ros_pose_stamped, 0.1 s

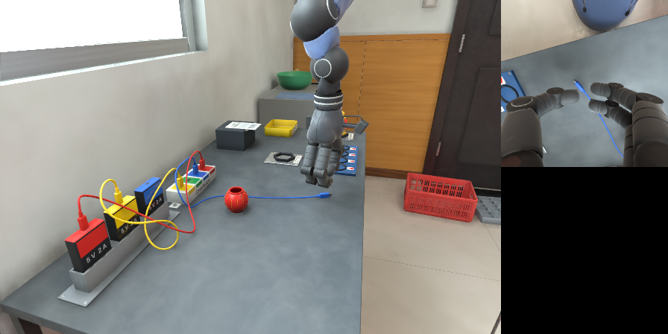R 513 -254 60, -3 -5 -100, 30 95 -6, 15, tips 0 -19 159, 15 18 160, -15 18 160. Base. Camera 456 441 397, 31 -86 -40, -95 -32 -3
pose: {position: {x: 0.5133, y: -0.2537, z: 0.0597}, orientation: {x: -0.151, y: -0.988, z: 0.029, w: 0.010}}
gripper: {position: 0.0149}
thumb: {thumb_x: 0.0000, thumb_y: -0.0195, thumb_z: 0.1587}
index: {index_x: 0.0152, index_y: 0.0181, index_z: 0.1598}
middle: {middle_x: -0.0152, middle_y: 0.0178, middle_z: 0.1595}
base: {forward: 0.0000, left: 0.0000, turn_left: 0.000}

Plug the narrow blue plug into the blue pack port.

pose: {position: {x: 0.5145, y: -0.2550, z: 0.0576}, orientation: {x: -0.151, y: -0.988, z: 0.029, w: 0.010}}
gripper: {position: 0.0152}
thumb: {thumb_x: 0.0000, thumb_y: -0.0196, thumb_z: 0.1588}
index: {index_x: 0.0152, index_y: 0.0183, index_z: 0.1599}
middle: {middle_x: -0.0152, middle_y: 0.0180, middle_z: 0.1597}
